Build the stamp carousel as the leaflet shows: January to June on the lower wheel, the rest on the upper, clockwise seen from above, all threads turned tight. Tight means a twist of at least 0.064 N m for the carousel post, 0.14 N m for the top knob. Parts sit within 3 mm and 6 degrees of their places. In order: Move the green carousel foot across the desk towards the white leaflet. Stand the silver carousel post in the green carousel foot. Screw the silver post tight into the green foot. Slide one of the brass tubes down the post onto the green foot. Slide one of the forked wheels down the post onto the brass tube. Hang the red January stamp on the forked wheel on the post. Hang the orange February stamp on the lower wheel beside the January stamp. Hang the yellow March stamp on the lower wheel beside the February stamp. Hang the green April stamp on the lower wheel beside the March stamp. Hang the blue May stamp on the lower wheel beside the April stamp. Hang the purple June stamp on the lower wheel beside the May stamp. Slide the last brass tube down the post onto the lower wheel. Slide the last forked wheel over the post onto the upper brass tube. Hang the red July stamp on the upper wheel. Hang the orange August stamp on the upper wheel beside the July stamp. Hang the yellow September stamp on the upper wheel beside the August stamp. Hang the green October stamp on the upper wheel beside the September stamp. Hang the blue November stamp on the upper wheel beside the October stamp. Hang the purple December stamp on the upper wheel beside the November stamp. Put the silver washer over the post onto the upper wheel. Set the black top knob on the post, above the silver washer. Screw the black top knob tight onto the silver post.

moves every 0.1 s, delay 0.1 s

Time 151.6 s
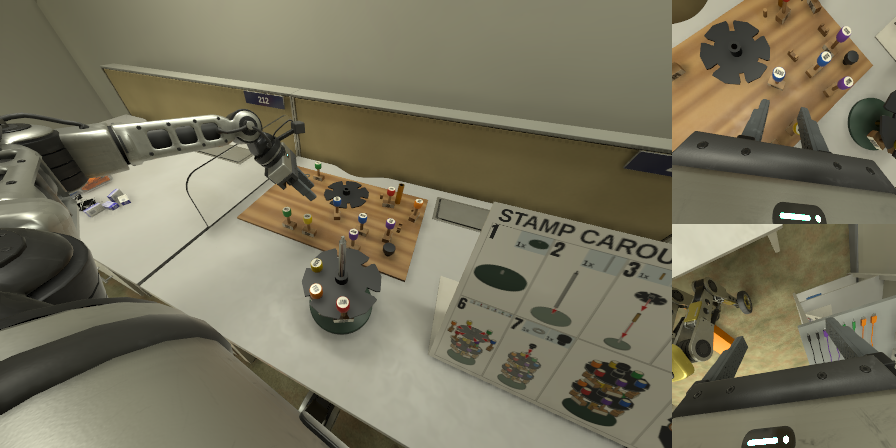C545 R622554155500600500585500447110e615514225 L484591370558581512521499402041e402538313 E531545

L497503543502481498500
L497503543502481498500
L497504543502480498500
L497504543502480498500
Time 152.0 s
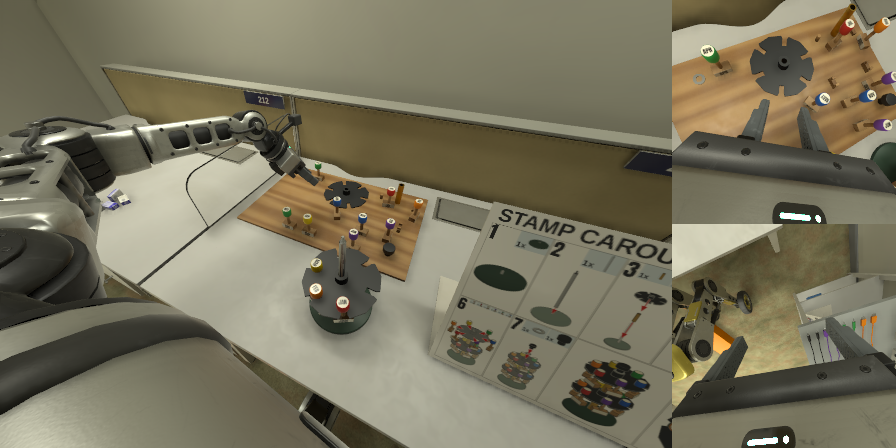C545 R622553155500600500585500447110e615514225 L483593389554579530549499413041e408541317 E531545

L496504543502480498500
L496503542503480498500
L497503539503481498500
L498504535502482499500
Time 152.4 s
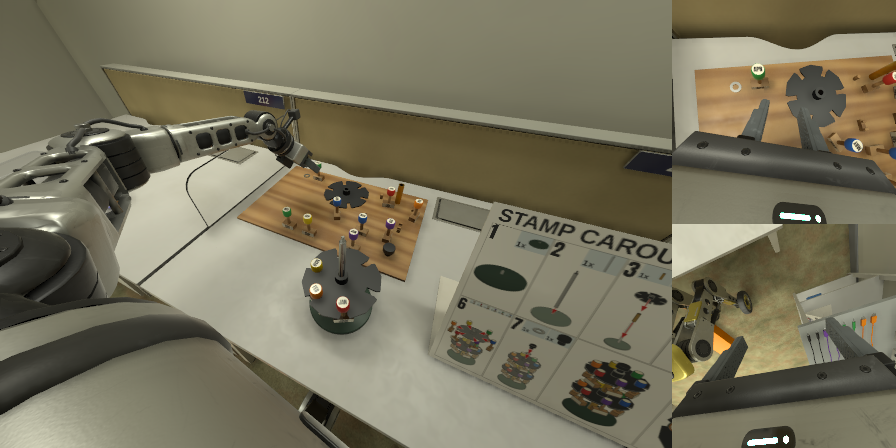C545 R622553155500600500585500447110e615514225 L482595408545576547572499431041e417543323 E531545

L500507529502484499500
L503510522502488499500
L504511515502493500500
L504510509501497501500
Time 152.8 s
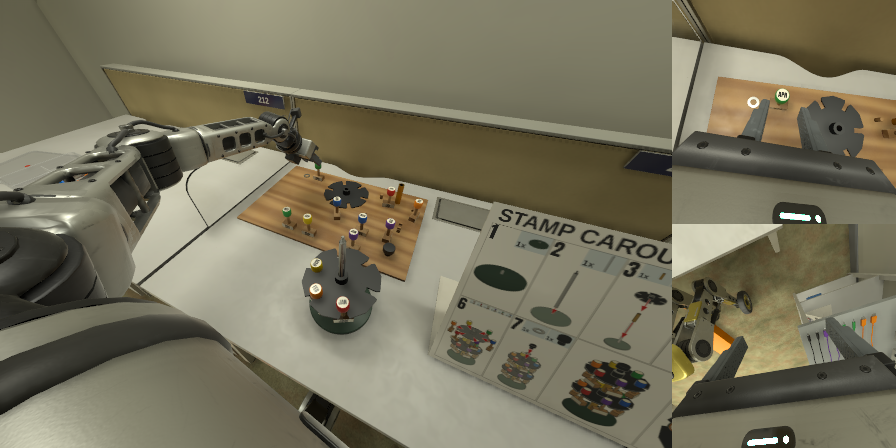C545 R622553155500600500585500447110e615514225 L482598420535574558586499449041e427546327 E531545

L502506504
L501502501500499500500
L500500500
hold
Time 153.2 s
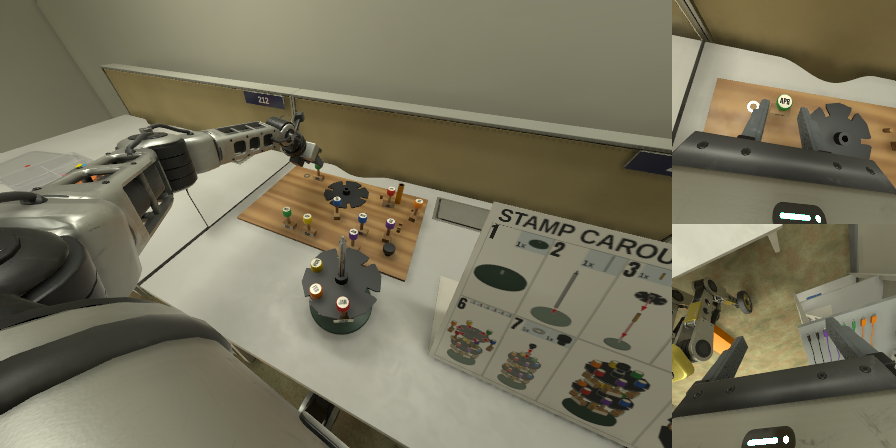C545 R622553155500600500585500447110e615514225 L483600423533573559588500452041e430547328 E531545

hold
L501502502
L503505505
L505508509500501500500
L505510510
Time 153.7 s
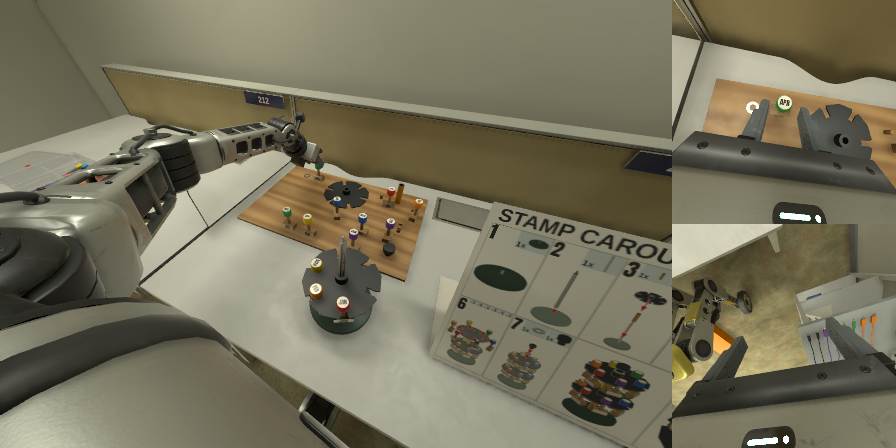C544 R622553155500600500585500447110e615514225 L484601424533573560588500452041e432548329 E531545

L504508507
L502504504500500500460
hold
hold
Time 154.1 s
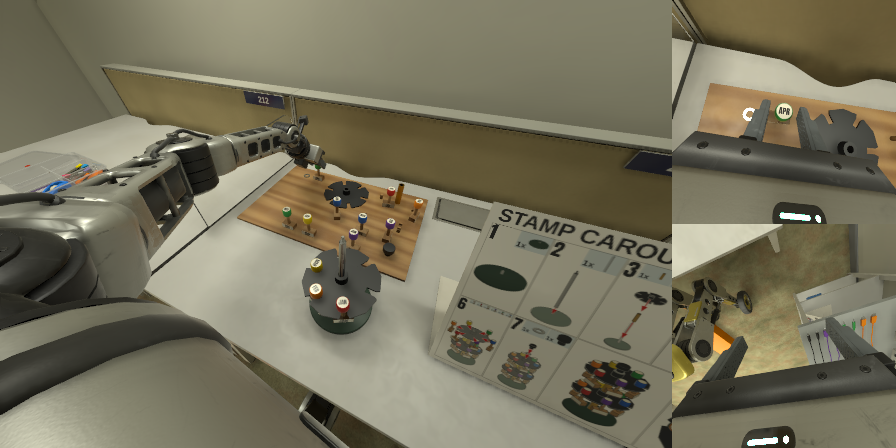C545 R622553155500600500585500447110e615514225 L485604427533573559587500451023e438550330 E531545

hold
hold
hold
L499491501
L500481500501501500500
